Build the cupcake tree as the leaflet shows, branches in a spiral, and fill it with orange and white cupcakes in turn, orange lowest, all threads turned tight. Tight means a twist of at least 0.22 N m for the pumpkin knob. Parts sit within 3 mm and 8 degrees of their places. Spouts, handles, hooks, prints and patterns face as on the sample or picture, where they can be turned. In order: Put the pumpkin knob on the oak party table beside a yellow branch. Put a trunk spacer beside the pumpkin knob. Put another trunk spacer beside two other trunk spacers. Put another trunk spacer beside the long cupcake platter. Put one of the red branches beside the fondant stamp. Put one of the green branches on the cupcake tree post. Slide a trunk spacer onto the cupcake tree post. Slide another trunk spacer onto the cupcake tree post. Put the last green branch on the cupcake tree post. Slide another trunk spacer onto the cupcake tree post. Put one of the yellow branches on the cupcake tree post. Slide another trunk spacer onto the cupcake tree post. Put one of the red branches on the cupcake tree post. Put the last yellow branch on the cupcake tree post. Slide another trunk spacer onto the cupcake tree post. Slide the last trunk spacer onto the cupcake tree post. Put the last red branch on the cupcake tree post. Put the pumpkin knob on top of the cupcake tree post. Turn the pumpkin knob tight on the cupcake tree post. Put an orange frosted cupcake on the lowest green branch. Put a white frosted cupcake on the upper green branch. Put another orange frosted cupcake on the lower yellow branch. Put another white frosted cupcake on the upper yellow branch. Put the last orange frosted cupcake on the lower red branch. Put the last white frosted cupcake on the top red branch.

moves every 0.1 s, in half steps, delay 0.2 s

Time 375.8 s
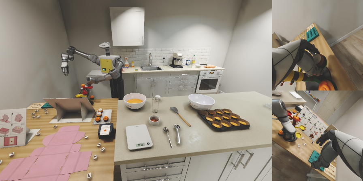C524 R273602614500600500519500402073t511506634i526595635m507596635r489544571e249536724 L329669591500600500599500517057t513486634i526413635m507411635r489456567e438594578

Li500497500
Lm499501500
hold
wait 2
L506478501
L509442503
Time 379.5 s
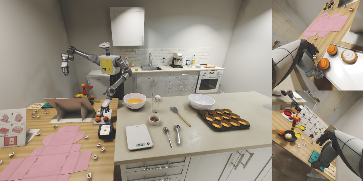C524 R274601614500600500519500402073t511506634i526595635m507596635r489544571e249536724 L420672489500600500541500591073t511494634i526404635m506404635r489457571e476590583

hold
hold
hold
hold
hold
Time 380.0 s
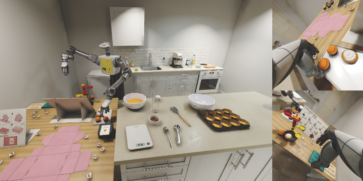C524 R274601614500600500519500402073t511506634i526595635m507596635r489544571e249536724 L420673489500600500541500591073t511494634i526404635m506404635r489457571e475591583

L499496506
hold
hold
hold
L497512499t501497500i500504500m500504500
L496528493t500498500i500501500m500501500
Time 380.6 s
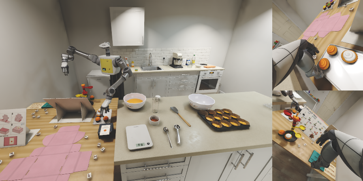C524 R274601614500600500519500402073t511506634i526595635m507596635r489544571e249536724 L420672489500600500541500591073t511494634i526404635m506404635r489457571e475591583

L497534495t500495500i500503500m500502500r500500498
L496534498t500498500i500502500m500502500r501500500
L500532500t500498500i500502500m500501500
L499534503t500496500i500503500m500503500r500500499
L502532503t499500500i500501500m501500500r500500501
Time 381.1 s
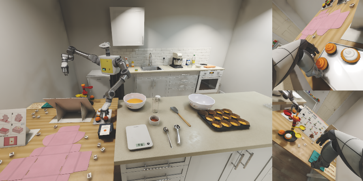C524 R274601614500600500519500402073t511506634i526595635m507596635r489544571e249536724 L419681487500600501541500591066t512490634i526408635m506407635r489457570e470596582

L499528503t500496500i500503500m500502500r500500499
L501516502t500501500i500499500r500500501
Li500499500
L500498504i500499500
hold
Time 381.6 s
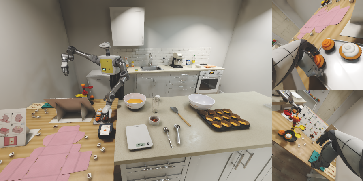C524 R274601614500600500519500402073t511506634i526595635m507596635r489544571e249536724 L419688487500600500541500591062t512488634i526410635m506409635r489457570e467602583

Lt500498500i500502500m500501500
Lt501495500i500505500m500505500
Lt501491500i500509500m500508500
Lt502490500i500510500m500511500
Lt501494500m500507500
Lt500497500i500501500m501500500r500500499
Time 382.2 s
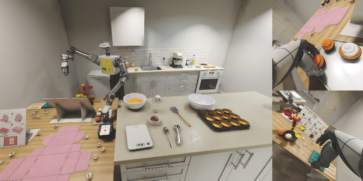C524 R274601614500600500519500402073t511506634i526595635m507596635r489544571e249536724 L419688487500600500541500591054t513484634i526414635m506414635r489457571e467602583

Li500499500r500500497
Li500498500
Lt500495499i500502499m500503499r500500497
Lt500496499r500499498
Li499503500r500499498
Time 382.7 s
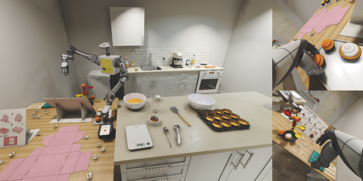C524 R274601614500600500519500402073t511506634i526595635m507596635r489544571e249536724 L419688487500600500541500591048t513481634i526417636m507416635r489457568e467602583

L500490504
L498462511t500496500
L492430521i500502500r500500499e532454498
L484418546499500498500e552446507
L472420570e559452514
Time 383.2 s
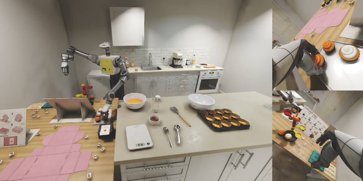C524 R274602614500600500519500402073t511506634i526595635m507596635r489544571e249536724 L418683488500600500541500591047t513481634i525418636m507417635r489456566e469600583

L464440592500498500500e553466516
L457460604502498499500
L453480608502498499500
L451492610502498499500
L453498608502498499500
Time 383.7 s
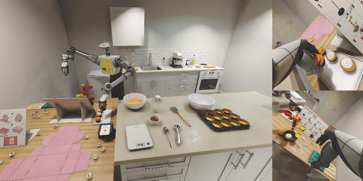C524 R274601614500600500519500402073t511506634i526595635m507596635r489544571e249536724 L410667510502600498540501592046t513480634i526418636m507417635r489456565e485588587

L452504611502496499500t500496500i500502500m499503500e502514503
L452506611502496499500e492516498
L451506610502496499500e485522495
L451508610504494500500e476530492
L450508611504492500500e466532488
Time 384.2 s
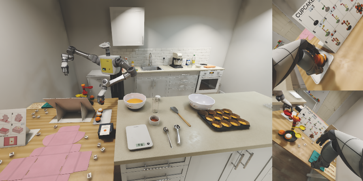C524 R274601614500600500519500402073t511506634i526595635m507596635r489544571e249536724 L397667540502600498536501593045t513480634i526419636m506418635r489456565e489591589

L448506607502492499500
L445504607502492499500
L442498606504494500500
L437492602504494500500e426536481
L431484596e411530479
